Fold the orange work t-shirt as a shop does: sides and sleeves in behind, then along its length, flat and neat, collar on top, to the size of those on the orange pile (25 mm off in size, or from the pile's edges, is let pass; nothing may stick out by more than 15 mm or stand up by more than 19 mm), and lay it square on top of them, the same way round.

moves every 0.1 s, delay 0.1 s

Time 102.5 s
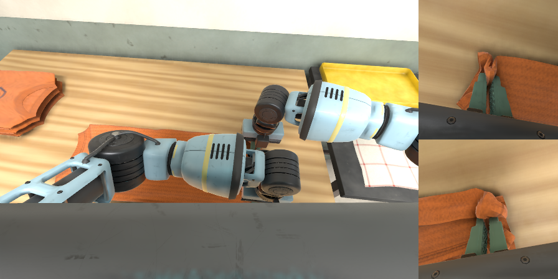C557 R536643332500600501599500489006e601571293 L533643287501600500401501511007e455587293 E500557

R499498500 L498498500
R498493501 L497493500e499495505
R498487501500500499500 L497487500e498492506
R497483501 L497483500
R495478501 L496479500499500499500
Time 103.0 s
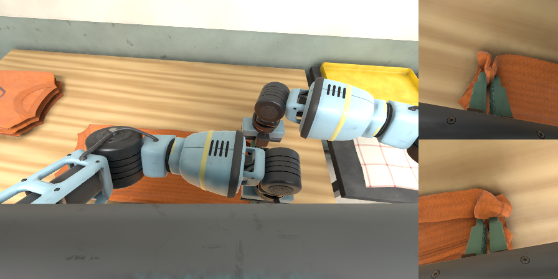C557 R536639331500600500599500489006e601569293 L532640287500600500401500511007e455585294 E500557

R494477501499500499500 L495477500
R493473502 L493473500500500499500
R491471502500500498500 L491471500500500498500
R490470502500500498500 L489471501
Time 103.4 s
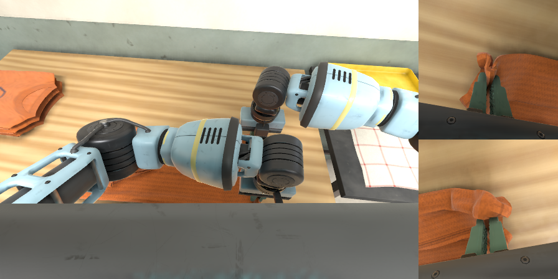C557 R533629332502600500599498489006e600565296 L530629287502600500401502511007e452581297 E500557

R488471501499500498500e489484509 L488471501499500499500e489486509
R487473502499500498500e487483510 L487472501499500498500e486477512
R485473502500500498500 L485473501500500498500e483476512
R483474502500500497500 L483474501500499498500e482483508
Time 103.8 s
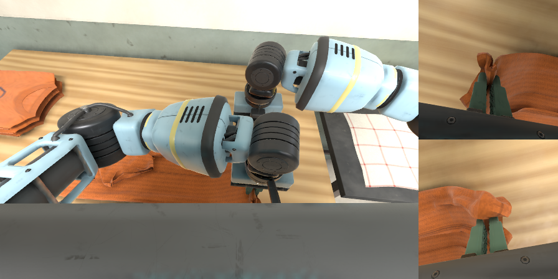C557 R528616333504600499599496489006e595558300 L524617288505600499401505511007e446575301 E500557

R482475503500500497500 L482475501499500498500e480482508
R482478503500500498500 L482478502499500498500e479477508
R485481502500500498500 L484482502499500498500e481482506
R488486501500500498500 L488486501
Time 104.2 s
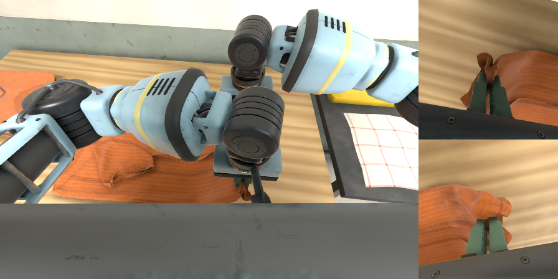C557 R521605334508600499599492489006e587553304 L517606288508600499401508511007e438565305 E500557

R491491501 L491491500499500499500
R495495501 L496495500500500499500
L499499500
L500500500
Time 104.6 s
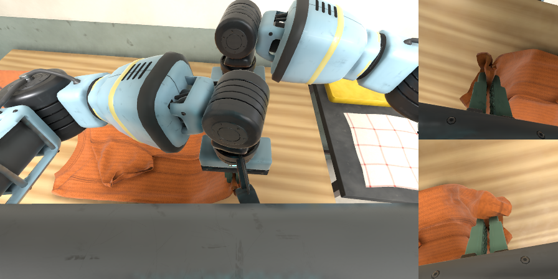C557 R516600334510600499599490489006e582550305 L513601289510599499401510511007e433563306 E500557

hold
hold
R500500500
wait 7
B500503500
B501507500
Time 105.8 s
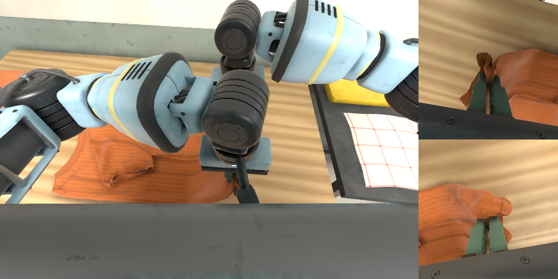C557 R516600334509600499599491489006e582550305 L513601289510599499401510511007e433563306 E500557

R499500500500500499500 B501510500
B501513500
B502517500
B502520500
